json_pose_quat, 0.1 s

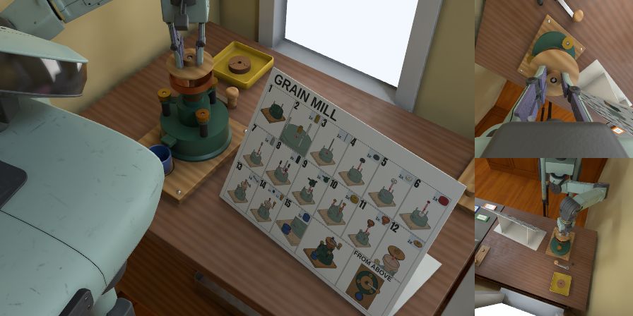R 679 65 246, 0 0 -100, 40 -92 0, 25. Base. Camera -173 -460 1004, 61 30 -73, 44 -90 -1
{"arm": {"position": [0.679, 0.065, 0.246], "rotation": [0.002, 0.979, 0.203, -0.001], "gripper": 0.025}, "base": [0.000, 0.000, 0.000]}

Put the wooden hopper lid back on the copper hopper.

{"arm": {"position": [0.679, 0.065, 0.240], "rotation": [0.002, 0.979, 0.203, 0.000], "gripper": 0.020}}
